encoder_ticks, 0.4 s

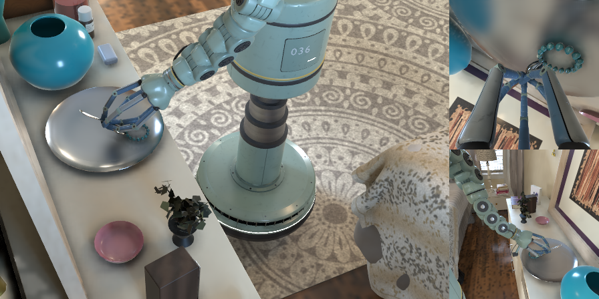R joints 73 21 -30 30 60 -12 -44, 150 -567 42, -15 -79 -59, 91 -35 24, 0, tips 0 -3 189, -10 3 179, 3 4 190, -5 7 192, -9 -3 193. Torso joints 229. Camera 1287 -854 1275, -58 32 -75, 42 90 6
2880,2287,1710,2386,2727,1911,1553,0,0,-3,189,-10,3,179,3,4,190,-5,7,192,-9,-3,193,229

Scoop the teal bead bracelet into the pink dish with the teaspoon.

2857,2284,1716,2391,2725,1912,1566,0,0,4,187,-2,1,185,0,0,188,-1,1,189,-5,-2,191,229
